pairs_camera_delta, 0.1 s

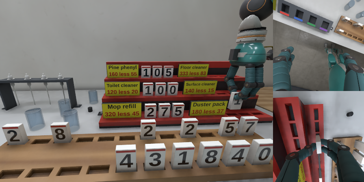R 312 9 378, 0 96 27, 5 27 -96, 7, tips 0 -12 145, 12 12 146, -12 12 146. L -390 -84 3, 0 95 31, 93 -11 34, 126, tips 0 75 145, 12 -74 147, -12 -74 147. Base. Head -21 18. Camera 216, 0 -95 -31

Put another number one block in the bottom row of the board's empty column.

R: position x=+1 y=+11 z=+4 rotation rx=-0.9 ry=+0.9 rz=+1.6 grip=-7 thumb thumb_x=+0 thumb_y=+12 thumb_z=-5 index index_x=+0 index_y=-9 index_z=-3 middle middle_x=+0 middle_y=-8 middle_z=-3 | L: position x=+0 y=+0 z=+0 | base forward=+0 left=+0 turn_left=+0.0
